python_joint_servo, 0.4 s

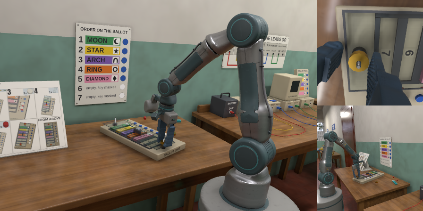R joints -26 8 129 -3 39 110, 395 167 65, 8 0 -100, 99 15 8, 39. Torso joints 37. Base. Camera -601 685 551, 86 -42 -28, -41 -91 10
arm.servo_j([-0.453, 0.141, 2.246, -0.059, 0.682, 1.917])
arm.gripper.move(0.039)
torso.move(0.037)
base.move(0.000, 0.000, 0.000)

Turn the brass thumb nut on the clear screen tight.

arm.servo_j([-0.442, 0.140, 2.249, 0.057, 0.685, 0.899])
